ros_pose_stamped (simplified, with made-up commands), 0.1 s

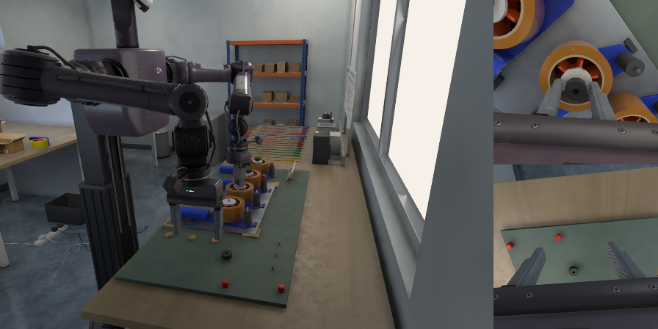R 440 -424 178, 0 0 -100, -100 0 0, 84. L 403 77 98, 0 -1 -100, 66 -75 1, 36. Base. Camera 698 -1017 551, -22 92 -32, 97 23 -1
right_pose: {position: {x: 0.4405, y: -0.4239, z: 0.1782}, orientation: {x: 0.707, y: -0.707, z: 0.000, w: 0.001}}
right_gripper: {position: 0.0844}
left_pose: {position: {x: 0.4032, y: 0.0768, z: 0.0978}, orientation: {x: 0.936, y: 0.351, z: -0.001, w: 0.004}}
left_gripper: {position: 0.0359}
base: {forward: 0.0000, left: 0.0000, turn_left: 0.000}

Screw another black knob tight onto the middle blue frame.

right_pose: {position: {x: 0.4408, y: -0.4236, z: 0.1785}, orientation: {x: 0.707, y: -0.707, z: 0.000, w: 0.000}}
left_pose: {position: {x: 0.4031, y: 0.0767, z: 0.0982}, orientation: {x: 0.829, y: 0.560, z: 0.000, w: 0.003}}
base: {forward: 0.0000, left: 0.0001, turn_left: 0.000}
